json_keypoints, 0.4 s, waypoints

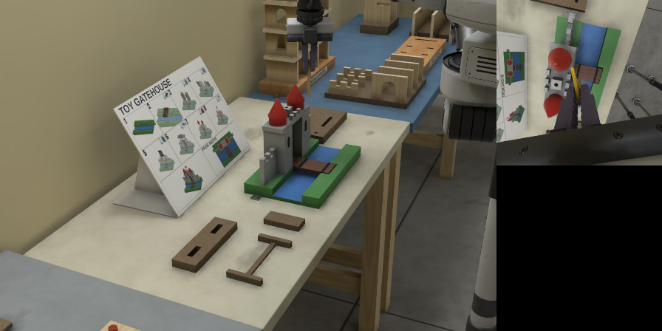R 725 -159 291, 4 -6 -100, -81 -58 0, 7. Base. Camera -174 1211 839, 56 -69 -45, -79 -62 -4
{"arm": {"points": [719.7, -152.1, 410.5, 735.7, -151.5, 290.8, 714.1, -167.0, 290.8]}, "base": [0.0, 0.0, 0.000]}

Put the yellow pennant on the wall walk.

{"arm": {"points": [729.5, -126.7, 409.2, 741.8, -131.9, 289.5, 722.8, -138.0, 289.5]}, "base": [0.0, -0.2, 0.000]}
